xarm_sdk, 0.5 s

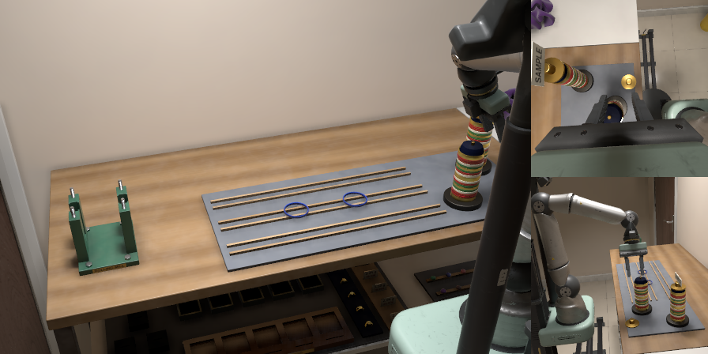R 344 -140 206, 1 -45 -90, -100 -2 0, 44. Camera -667 688 856, 81 -23 -53, -29 -96 -2
arm.set_servo_cartesian([344.4, -140.4, 205.7, 179.8, -26.4, -88.8])
arm.set_gripper_position(337)

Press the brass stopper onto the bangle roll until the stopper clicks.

arm.set_servo_cartesian([320.7, -182.1, 156.3, 179.9, -7.9, -92.7])
